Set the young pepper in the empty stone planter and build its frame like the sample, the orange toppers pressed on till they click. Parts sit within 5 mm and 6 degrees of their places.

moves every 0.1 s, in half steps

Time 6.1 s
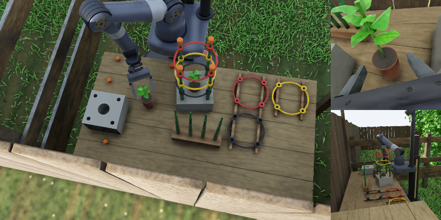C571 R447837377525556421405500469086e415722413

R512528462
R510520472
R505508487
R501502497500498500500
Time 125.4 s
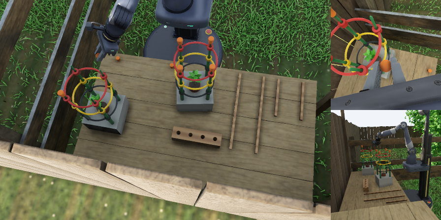C571 R410756386443579479465500594022e477682472

R506424420498476501500
R503444403498474501500
R503468393498472501500
R502484389496470502500
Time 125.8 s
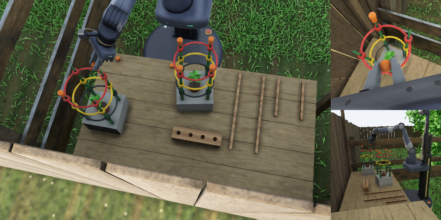C571 R412744369447579469450500587022e475686463

R500502396496472502500
R498516408498474501500
R498528434500480500500
R500532459500486500500
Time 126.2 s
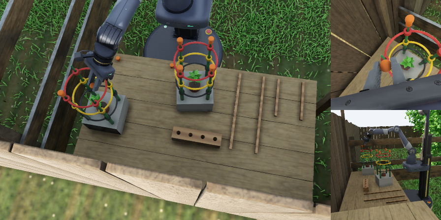C571 R412746346455579458433500574022e470695450

R501520482500492500500
hold
hold
hold
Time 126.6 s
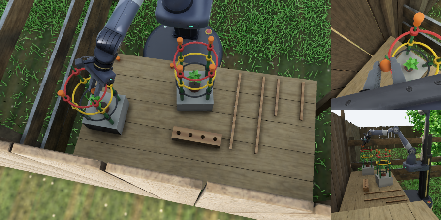C571 R412749344456579457430500572022e469696448

R499500503
hold
R497500503
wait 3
R487498490
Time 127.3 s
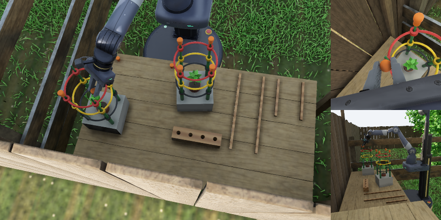C571 R412749344456579457430500572022e469696448

R476498478
R478502479
R486502486
R494504496
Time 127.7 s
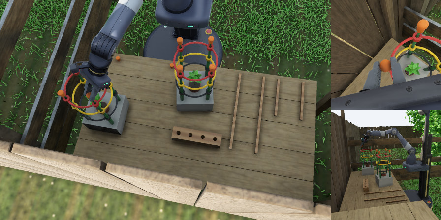C571 R408750339456579457430500572022e466701443

R498506501
R499508503
R501510502
R501516502
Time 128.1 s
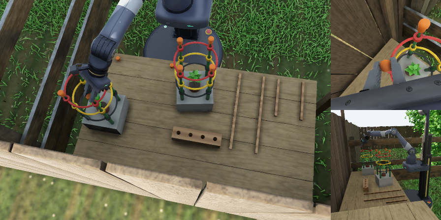C571 R407752339456579457430500572022e466701443

R502516504
R500510504
hold
R501498502
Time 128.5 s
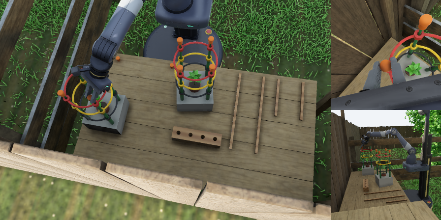C571 R407755339456579457430500572022e466701443

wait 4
R501496502
hold
hold
hold
